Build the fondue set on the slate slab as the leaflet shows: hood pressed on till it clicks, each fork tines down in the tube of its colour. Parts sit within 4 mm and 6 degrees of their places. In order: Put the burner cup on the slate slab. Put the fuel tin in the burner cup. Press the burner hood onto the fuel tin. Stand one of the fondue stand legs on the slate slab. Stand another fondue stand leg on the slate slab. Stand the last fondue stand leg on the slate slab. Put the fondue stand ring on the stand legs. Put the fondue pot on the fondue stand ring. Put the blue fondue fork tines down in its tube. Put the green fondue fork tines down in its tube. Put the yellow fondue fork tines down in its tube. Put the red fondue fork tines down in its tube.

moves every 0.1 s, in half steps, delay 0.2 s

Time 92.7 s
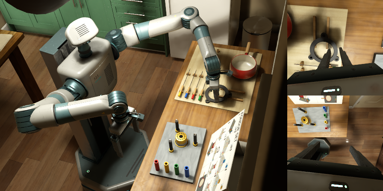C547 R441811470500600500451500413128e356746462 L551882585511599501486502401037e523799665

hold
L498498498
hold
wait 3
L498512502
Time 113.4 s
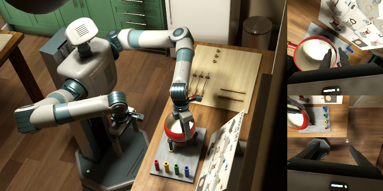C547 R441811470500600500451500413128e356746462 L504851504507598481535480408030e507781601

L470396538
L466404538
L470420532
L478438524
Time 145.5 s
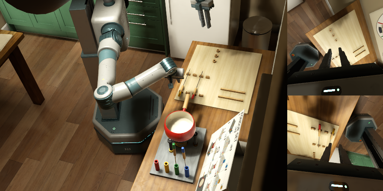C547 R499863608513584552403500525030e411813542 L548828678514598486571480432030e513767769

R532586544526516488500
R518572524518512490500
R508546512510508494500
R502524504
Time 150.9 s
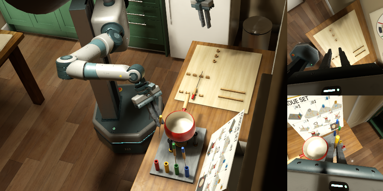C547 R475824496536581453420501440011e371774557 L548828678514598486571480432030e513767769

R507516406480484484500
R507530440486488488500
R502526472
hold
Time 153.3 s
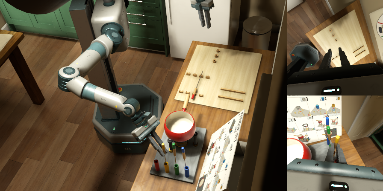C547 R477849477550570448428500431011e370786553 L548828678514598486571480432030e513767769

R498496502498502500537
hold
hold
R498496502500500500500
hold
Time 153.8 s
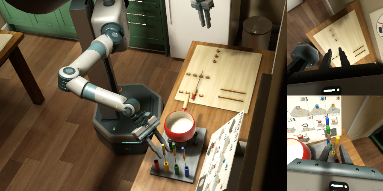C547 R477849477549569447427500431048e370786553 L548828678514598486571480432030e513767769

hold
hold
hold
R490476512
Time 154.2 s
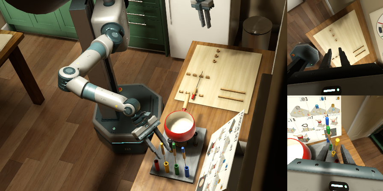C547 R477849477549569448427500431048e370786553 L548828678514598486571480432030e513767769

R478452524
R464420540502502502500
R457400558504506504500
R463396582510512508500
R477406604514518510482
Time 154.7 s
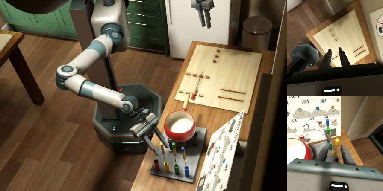C547 R474842480549570448427500432048e365782556 L548828678514598486571480432030e513767769

R497426624518522514500
R513446636520524516500
R527468642522526516500
R539484646524528516500
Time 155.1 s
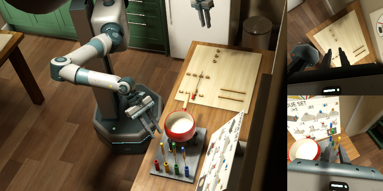C547 R470828496540576449421500439030e364772561 L548828678514598486571480432030e513767769

R547500646528532516500
R551510646530532514500
R555520647532534514500e616472479
R557526647534534512500e622474483
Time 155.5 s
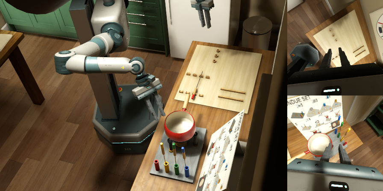C547 R476825518525585454412500452030e377764559 L548828678514598486571480432030e513767769

R559532645534536512500
R561538645536536510500
R563544643538536508500
R565548641538536506500
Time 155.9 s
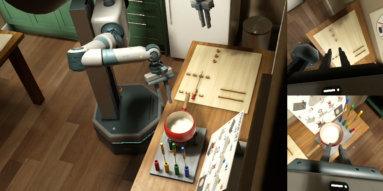C547 R486829540511593465405500469030e396759557 L548828678514598486571480432030e513767769

R567550639538536504500
R569554639538536502500
R571560637538536500500
R571564633538536498500
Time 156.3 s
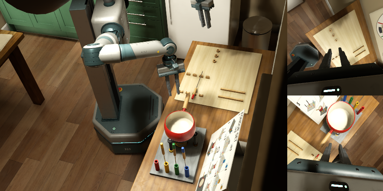C547 R496837561502598482401500488030e414756558 L548828678514598486571480432030e513767769

R571570629538536496500
R571574625536534494500
R571580621534534494500
R569588617532532492500
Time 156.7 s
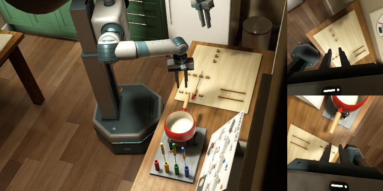C547 R507847582500600501400500507030e429757560 L548828678514598486571480432030e513767769

R567596609532530492500
R561604597530528490500
R551608578526526492500
R539606560522522492500
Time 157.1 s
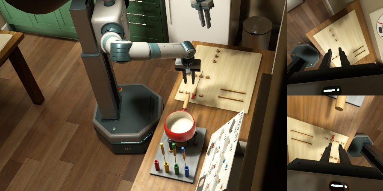C547 R517861599504599517403500523030e442761562 L548828678514598486571480432030e513767769

R526592540516518492500
R514574524512512492500
R506546510
R502524504
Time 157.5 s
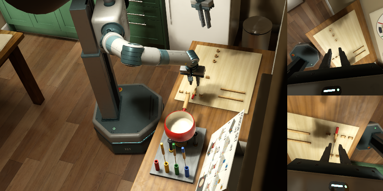C547 R524877608509596527406499534030e451768561 L548828678514598486571480432030e513767769

R500508502
hold
hold
hold
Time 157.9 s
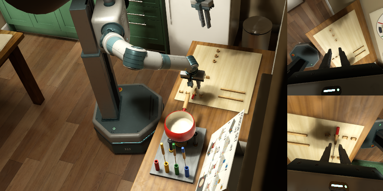C547 R524881609511595529407500536030e451770560 L548828678514598486571480432030e513767769

R498512502
R498526502
R498536502500502502500
R498536500
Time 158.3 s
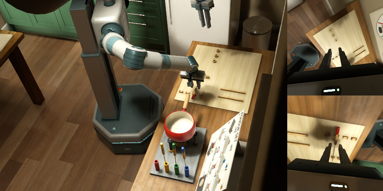C547 R524883609512595529407501536030e452771560 L548828678514598486571480432030e513767769

R500530502
R498524502
hold
hold
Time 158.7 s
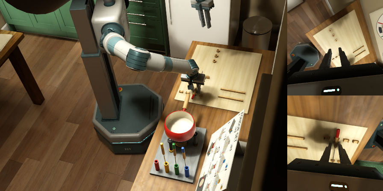C547 R524889609511595529407499537030e455773561 L548828678514598486571480432030e513767769

hold
R498498502500500498470
hold
hold
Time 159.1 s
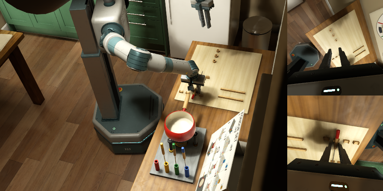C547 R524889609511595529407500537012e455773561 L548828678514598486571480432030e513767769

hold
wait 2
R496474500498498502500
R494446498494496502500
R484412488488490504500
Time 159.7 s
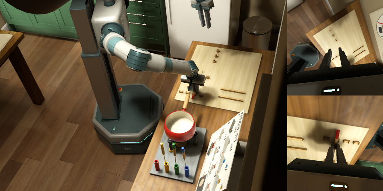C547 R524889609511595529407500537011e455773561 L548828678514598486571480432030e513767769

R472388474482486506500
R456378456476482508500
R443378439470478510500
R431384425466476512500
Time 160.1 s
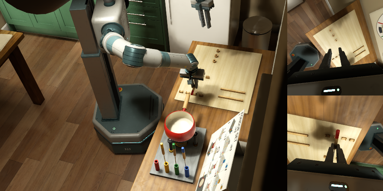C547 R521874606508597522405501531011e448765562 L548828678514598486571480432030e513767769

R423390415464474512500
R419398407460474510500
R419404401458472508500
R419410397458470506500
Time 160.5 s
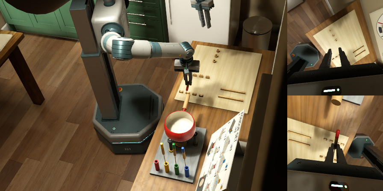C547 R511857593502600505402501518011e436755563 L548828678514598486571480432030e513767769

R421414395458470506500
R423420393456470504500
R427424391456472502500
R431430389456472500500
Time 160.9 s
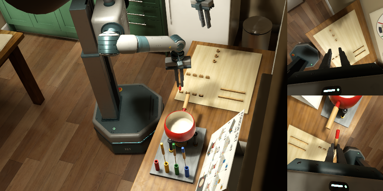C547 R499844577501599483400501502011e421749565 L548828678514598486571480432030e513767769

R435432389456472498500
R437436387456470498500
R439436385456470496500e396498509
R443440383456470494500
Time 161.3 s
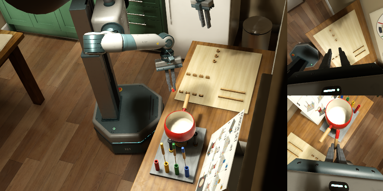C547 R489834560507592462401501486011e405747565 L548828678514598486571480432030e513767769

R445442383456470492500
R449444382458472490500
R451446378458472488500
R453450374458472486500
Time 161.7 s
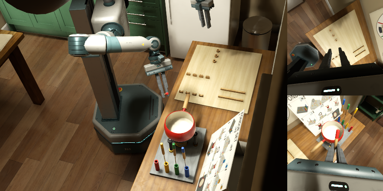C547 R481825542518581445405501470011e387749566 L548828678514598486571480432030e513767769

R455454370458470484500e382546517
R457458366460470482500
R459462362462470482500
R461470358464472480500
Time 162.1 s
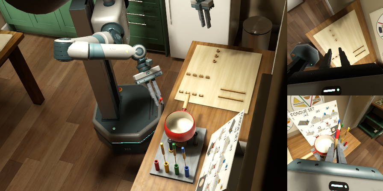C547 R474818521534566433411501455011e367756569 L548828678514598486571480432030e513767769

R463480356464472480500
R467498356466474480500
R469516362470476480500
R475540382474478482500
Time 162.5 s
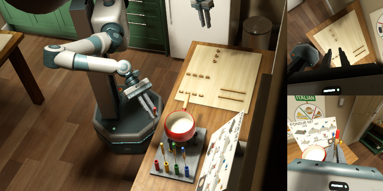C547 R469814499551549429419501442011e353768570 L548828678514598486571480432030e513767769

R481558408478482484500
R489566442484486488500
R494560470488490490500
R498540490
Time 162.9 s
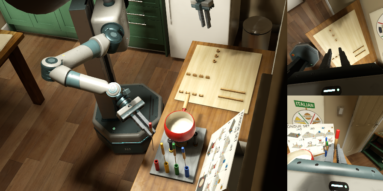C547 R466822482563535430426500433011e347785566 L548828678514598486571480432030e513767769

hold
hold
R498500502
hold
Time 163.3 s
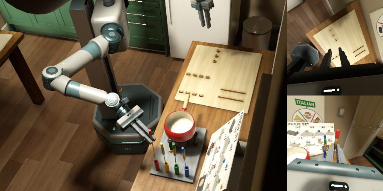C547 R466827481565531431427500431011e346794565 L548828678514598486571480432030e513767769

hold
R498508502
R498516502
R498524502
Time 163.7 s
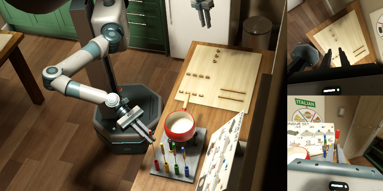C547 R466828481565531431427500431011e346794565 L548828678514598486571480432030e513767769

R498528500
R496540500
R498556502
R498572502
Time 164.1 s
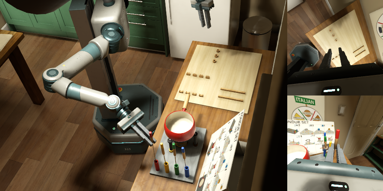C547 R466832480565531431427500431011e346798564 L548828678514598486571480432030e513767769

R498582502
R498576502500500502500
R498560502
R498536504
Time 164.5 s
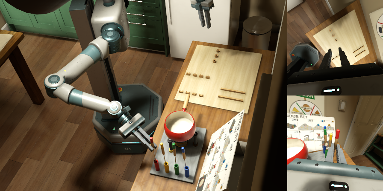C547 R466845480565531431427500431011e345808563 L548828678514598486571480432030e513767769

R498518504
R498504504500500500500
R498500502
hold
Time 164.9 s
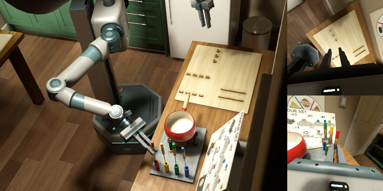C547 R466850481565531431427500431011e346812562 L548828678514598486571480432030e513767769

hold
R498496502500500500537
hold
hold
hold
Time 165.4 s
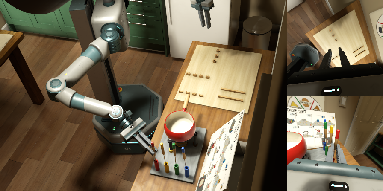C547 R466850480565532431427500431041e346812562 L548828678514598486571480432030e513767769

hold
hold
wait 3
R496494504
R486484514
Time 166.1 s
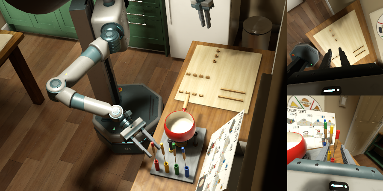C547 R466850480565532431427500431048e346812562 L548828678514598486571480432030e513767769

R472468528
R454450548
R437434561
R425424569
R421418571
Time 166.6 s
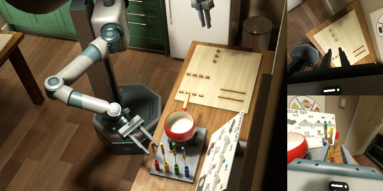C547 R461845485565532431427500431048e340807567 L548828678514598486571480432030e513767769

R425420567
R433428559
R448440548
R462452536
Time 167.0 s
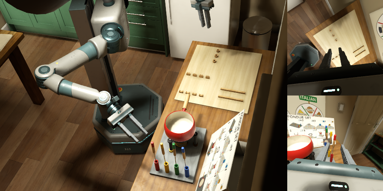C547 R450833495565532431427500432048e329796580 L548828678514598486571480432030e513767769

R476468524
hold
hold
hold
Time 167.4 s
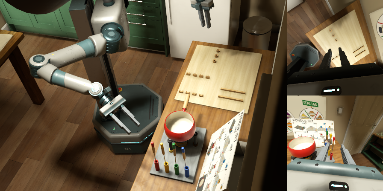C547 R444826500565532431427500431048e326789586 L548828678514598486571480432030e513767768

hold
hold
hold
hold
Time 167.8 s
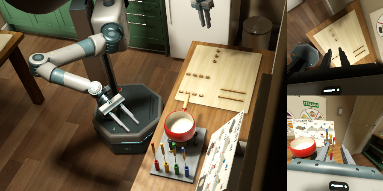C547 R444826501565532431427500431048e325789586 L548828678514598486571480432030e513767768

hold
hold
hold
hold
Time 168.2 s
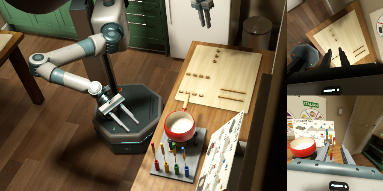C547 R443826501565532431427500431048e325789586 L548828678514598486571480432030e513767768

done
